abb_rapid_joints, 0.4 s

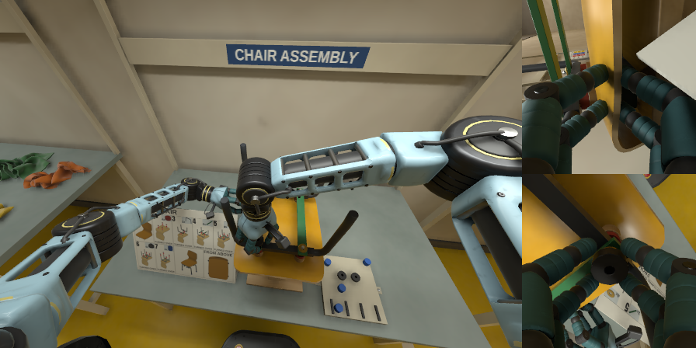R joints 105 11 -104 109 -79 75 138, 346 34 1057, 0 0 -100, -72 70 0, 19, tips 19 -18 131, 19 17 131, -19 17 131, -19 -17 131. L joints 56 36 -82 55 -19 73 61, 511 88 979, -11 -98 -17, 10 16 -98, 1, tips 18 10 130, 19 -7 130, -19 -7 131, -19 11 130. Torso joints 799. Base. Camera 137 8 1503, 72 6 -70, 8 -100 0
T_ROB_R: MoveAbsJ [105.3,11.3,-104.2,108.8,-79.0,75.0,138.3], vmax, fine, tool0;
T_ROB_R: g_MoveTo 18.8;
T_ROB_R: Set_thumb [18.6,-17.6,131.2];
T_ROB_R: Set_index [18.6,17.3,131.0];
T_ROB_R: Set_middle [-18.6,17.2,131.2];
T_ROB_R: Set_ring [-18.6,-17.3,130.9];
T_ROB_L: MoveAbsJ [55.9,35.8,-82.0,54.8,-19.0,72.9,61.0], vmax, fine, tool0;
T_ROB_L: g_MoveTo 0.8;
T_ROB_L: Set_thumb [18.3,9.9,129.7];
T_ROB_L: Set_index [18.6,-7.0,130.3];
T_ROB_L: Set_middle [-18.6,-6.6,130.5];
T_ROB_L: Set_ring [-18.6,10.7,129.9];
Set_torso [798.9];
Set_base [0.0,0.0,0.0];

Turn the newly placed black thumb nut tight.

T_ROB_R: MoveAbsJ [104.8,11.4,-103.6,108.9,-79.4,75.7,128.2], vmax, fine, tool0;
T_ROB_R: g_MoveTo 16.9;
T_ROB_R: Set_thumb [18.6,-16.7,131.5];
T_ROB_R: Set_index [18.6,17.2,131.6];
T_ROB_R: Set_middle [-18.6,16.9,131.1];
T_ROB_R: Set_ring [-18.6,-17.0,130.7];
T_ROB_L: MoveAbsJ [56.2,36.2,-82.2,55.4,-19.4,72.3,61.4], vmax, fine, tool0;
T_ROB_L: g_MoveTo 0.0;
T_ROB_L: Set_thumb [18.1,-16.1,113.7];
T_ROB_L: Set_index [19.6,24.0,110.3];
T_ROB_L: Set_middle [-17.6,27.4,106.5];
T_ROB_L: Set_ring [-17.6,-30.3,91.9];
Set_base [0.1,-0.1,0.0];
